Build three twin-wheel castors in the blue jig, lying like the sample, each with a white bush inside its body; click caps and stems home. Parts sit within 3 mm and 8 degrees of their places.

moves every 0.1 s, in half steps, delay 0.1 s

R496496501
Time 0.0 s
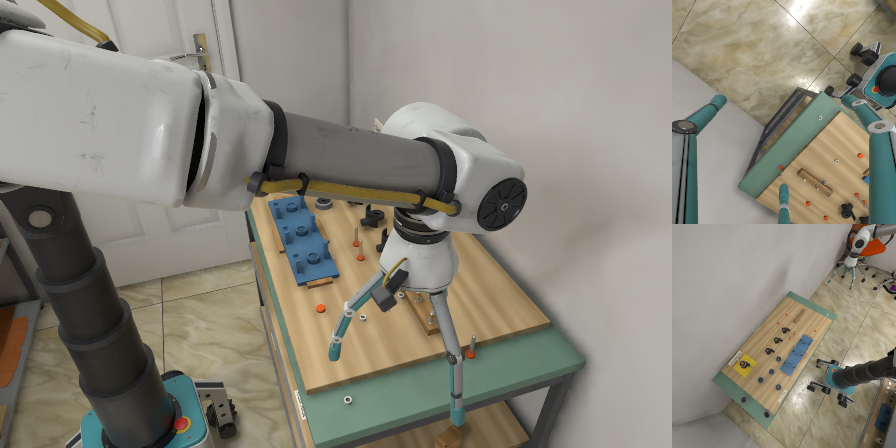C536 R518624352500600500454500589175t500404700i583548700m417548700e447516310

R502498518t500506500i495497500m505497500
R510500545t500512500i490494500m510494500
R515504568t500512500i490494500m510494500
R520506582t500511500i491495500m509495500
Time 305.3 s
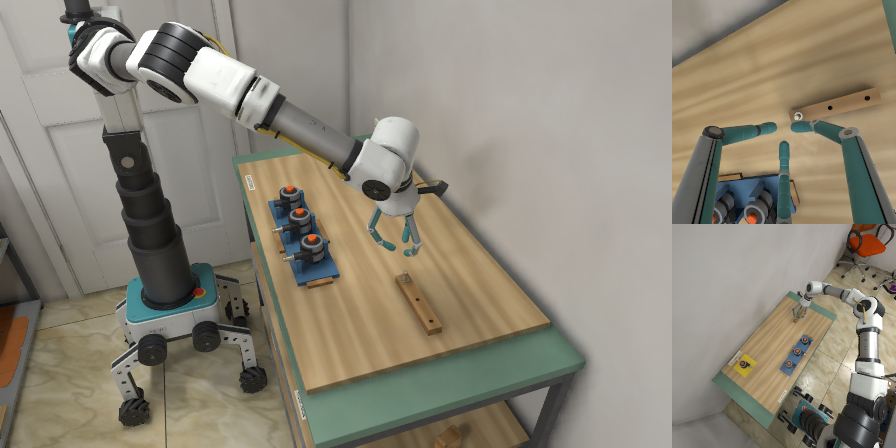C536 R528662455510597524452526416024t500482699i516509699m485509699e434555440

R514554507458494513500
R504542507471496508500
R499522504484498503500
hold
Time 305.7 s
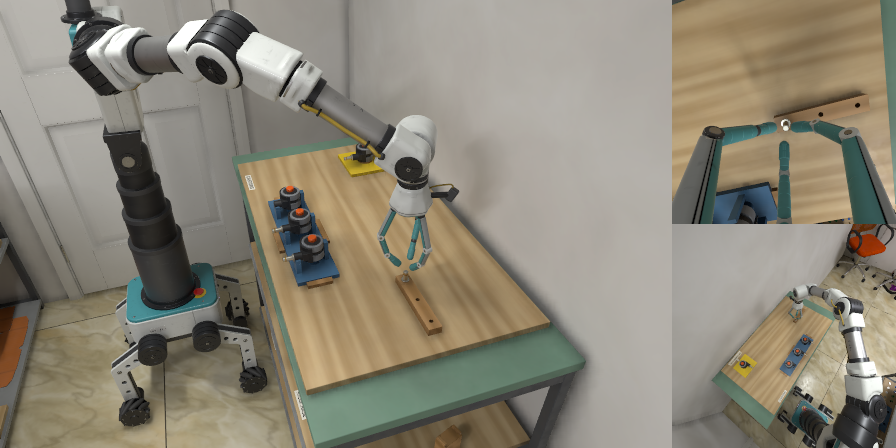C536 R531671454500600501454501411024t500482699i516509699m485509699e449556457

hold
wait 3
R496496501
R494494499
R492494500
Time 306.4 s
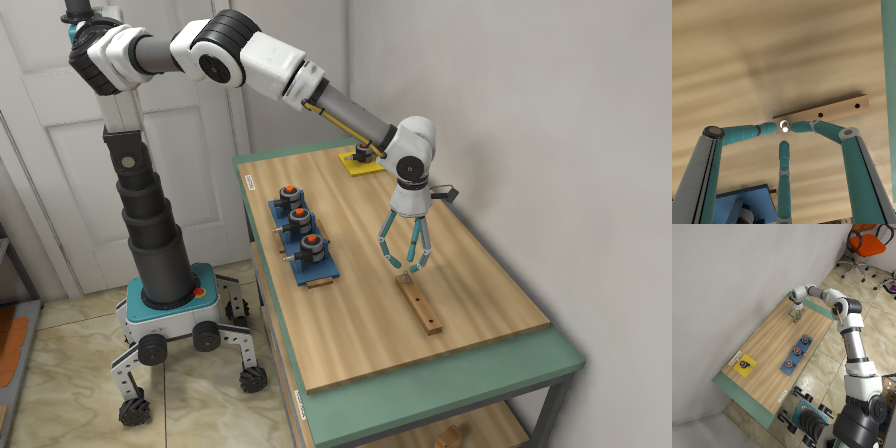C536 R531672454500600500454500411024t500482699i516509699m485509699e450556459

hold
hold
hold
R498506500
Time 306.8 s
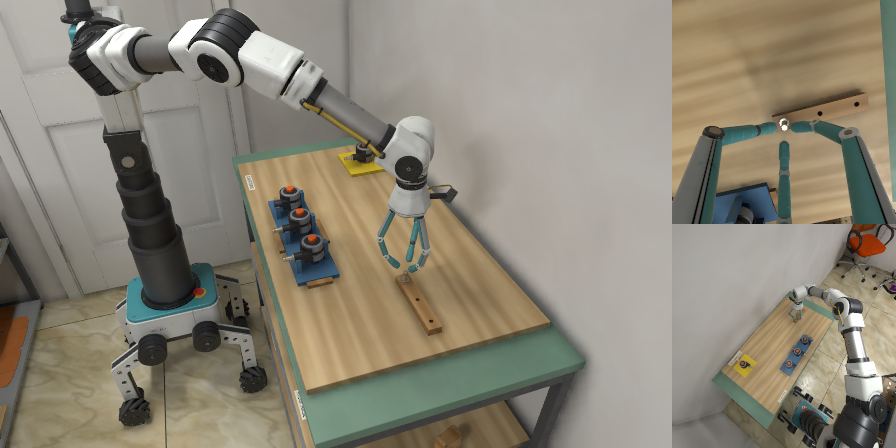C536 R530672454500600500454500411024t500482699i516509699m485509699e449555458

R498518500
R498528500
R497530503
R495532505500500502500e523524530
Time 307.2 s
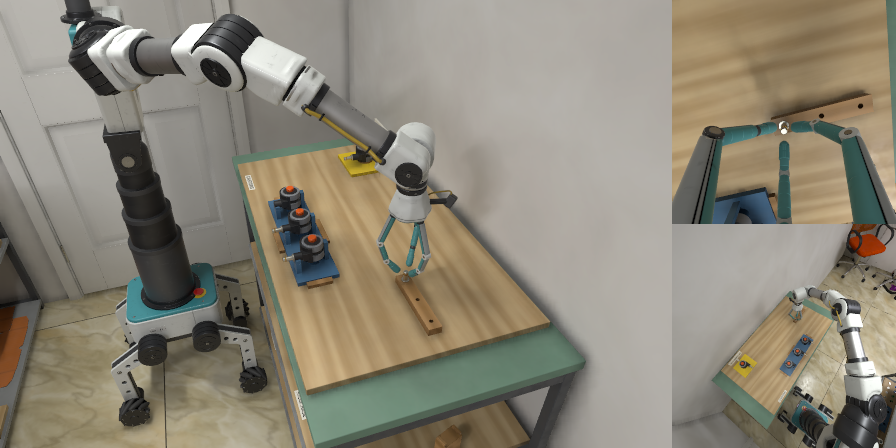C536 R530676454500600500454500411024t500482699i516509699m485509699e450557459

R497528503e527510547
R500516500498500500500e526508543
hold
hold
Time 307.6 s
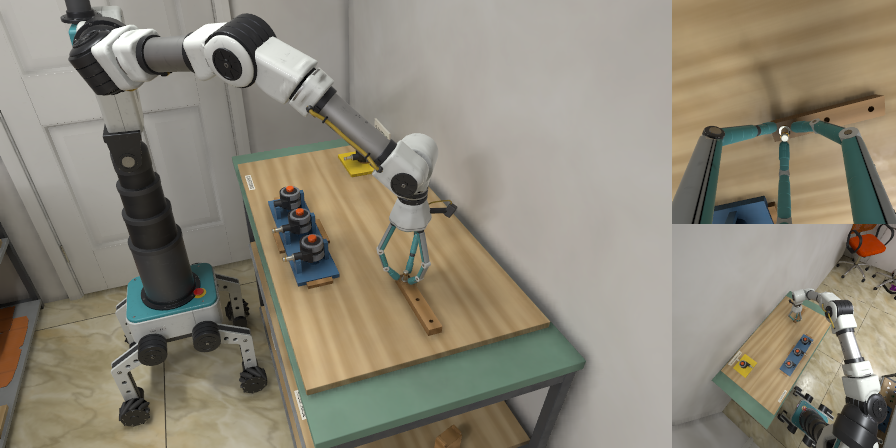C536 R530681454499600500454499411024t500482699i516509699m485509699e454558465

hold
hold
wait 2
Rt500504500i497498500m503498500
hold
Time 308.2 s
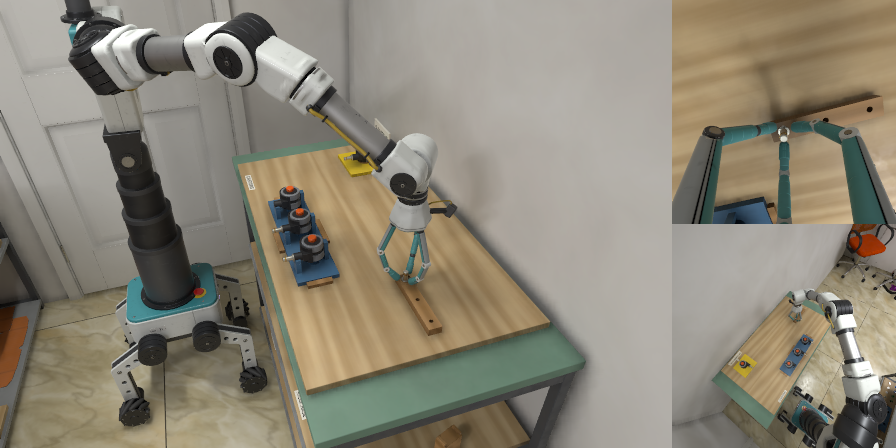C536 R530681454499600499454499411024t500482699i516509699m485509699e454558466

Rt500504501i497498501m503498501
Rt500504501i497498501m503498501
Rt500504500i496498500m504497500
Rt500506500i495497500m505497500
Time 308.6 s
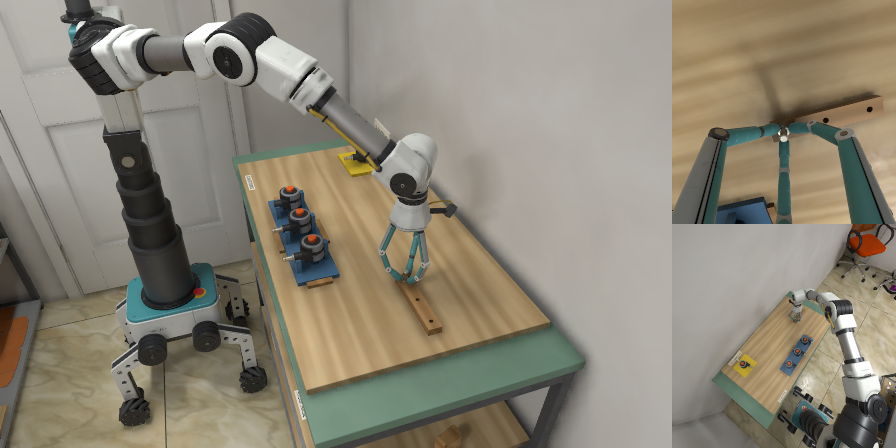C536 R530681454499600499454499411014t500487700i512506700m488507700e454558466

Rt500506500i495498500m505497500
Rt500502499i498499499m503498499
Rt500506497i492495496m509494496
Rt500511495i485491493m515491493
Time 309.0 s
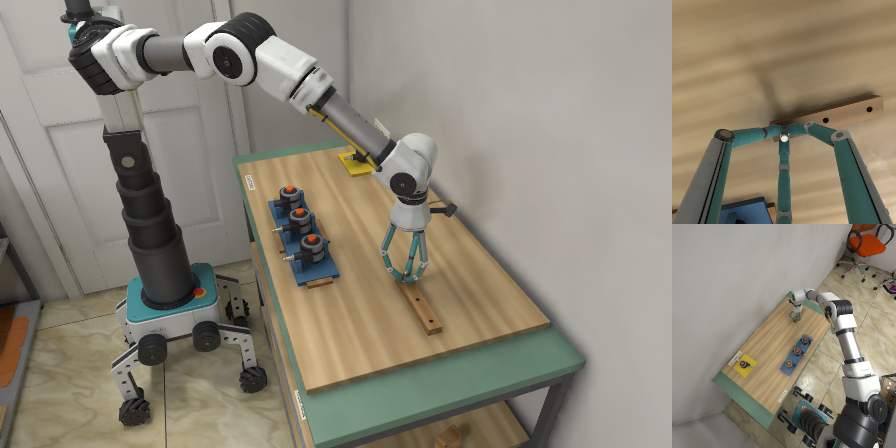C536 R530680454499600499454499411008t500490700i509505700m491506701e454558466

Rt500514494i482490492m518489491
hold
hold
hold
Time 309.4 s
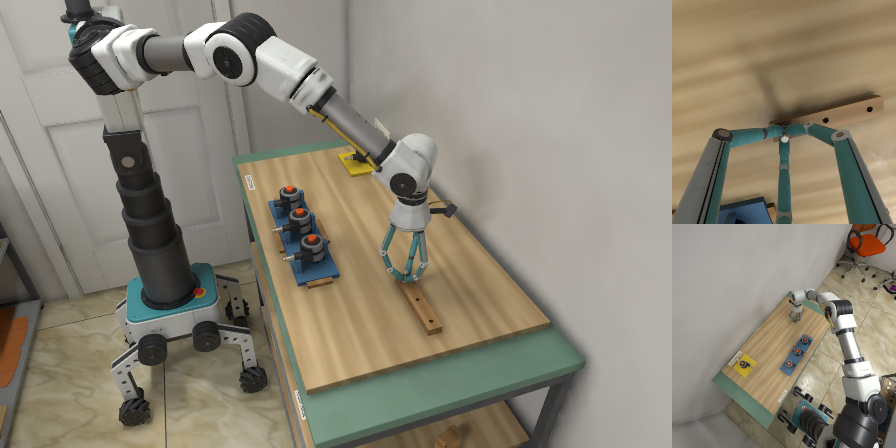C536 R530681454499600499454499411006t500492699i508504699m492505700e454558466

R496474501
R494450501504500499500
R486430503520500498500
R477428505541498499500
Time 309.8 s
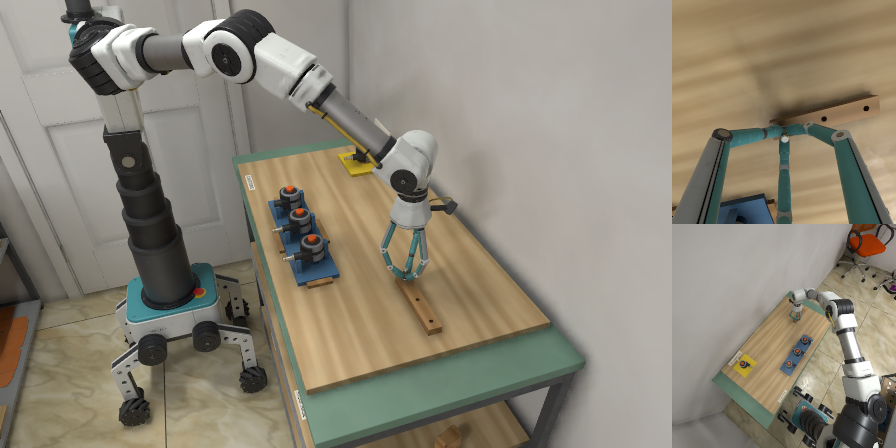C536 R530677454499600500454500411006t500492699i508504699m492505700e453556465

R463438508555498498500
R452450513561498497500
R441460521562500494500
R430466528564500494500
